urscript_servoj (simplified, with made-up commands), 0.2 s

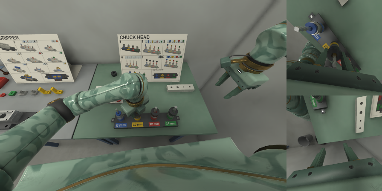R joints 71 88 -60 131 -126 117 95, 321 -378 215, 0 0 -100, 100 -1 0, 58. L joints 57 11 -73 117 119 -149 -172, 310 -1 105, 0 0 -100, 55 -83 0, 40. Torso joints 379. Base. Camera 122 -10 543, 54 -7 -84, -12 -99 0
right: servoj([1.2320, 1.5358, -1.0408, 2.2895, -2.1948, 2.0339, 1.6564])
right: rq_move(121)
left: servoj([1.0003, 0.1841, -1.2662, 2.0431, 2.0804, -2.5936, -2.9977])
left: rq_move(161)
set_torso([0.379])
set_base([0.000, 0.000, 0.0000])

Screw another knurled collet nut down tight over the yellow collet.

right: servoj([1.2323, 1.5351, -1.0404, 2.2912, -2.1954, 2.0352, 1.6579])
left: servoj([1.0028, 0.1871, -1.2673, 2.0474, 2.0839, -2.5926, -2.9953])
left: rq_move(182)
set_base([0.000, 0.000, -0.0002])
